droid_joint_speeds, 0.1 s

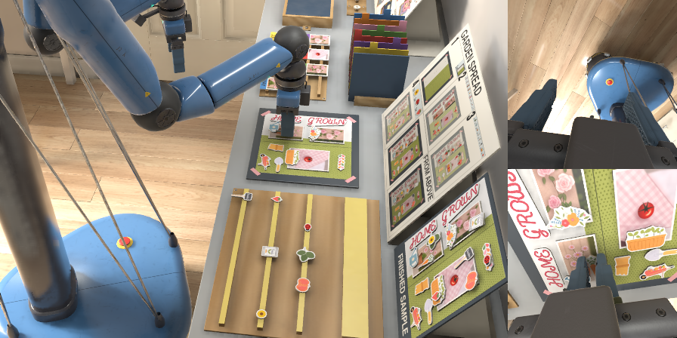R joints -20 16 86 0 -102 40, 509 -60 31, 0 0 -100, -35 -94 0, 14. L joints 19 -19 125 0 -107 -19, 301 290 38, 0 0 -100, 0 -100 0, 94. Torso joints 651. Base. Camera 168 -1175 953, 17 72 -67, 97 -23 0

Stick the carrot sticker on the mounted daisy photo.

[0.02, 0.01, -0.13, 0.00, 0.13, -0.02, 0.91, 0.00, 0.00, 0.01, 0.00, 0.00, 0.00, 0.00, 0.000, 0.000, 0.000, 0.00]
